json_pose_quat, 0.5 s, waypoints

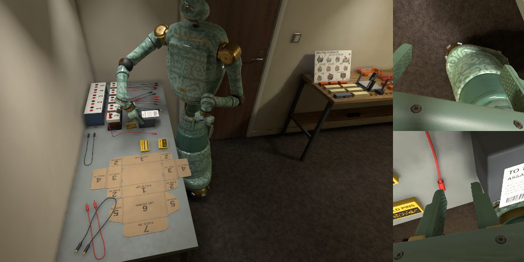R 392 -154 99, -40 26 -88, -71 -70 11, 32. L 283 237 121, 19 0 -98, 0 -100 1, 110. Base. Camera 1256 755 1036, -67 -38 -64, -53 84 6
{"right": {"position": [0.392, -0.154, 0.099], "rotation": [0.041, -0.889, 0.387, 0.242], "gripper": 0.032}, "left": {"position": [0.283, 0.237, 0.121], "rotation": [0.002, 0.995, 0.002, 0.098], "gripper": 0.110}, "base": [0.000, 0.000, 0.000]}

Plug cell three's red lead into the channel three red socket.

{"right": {"position": [0.374, -0.102, 0.056], "rotation": [0.150, -0.849, 0.362, 0.353]}}
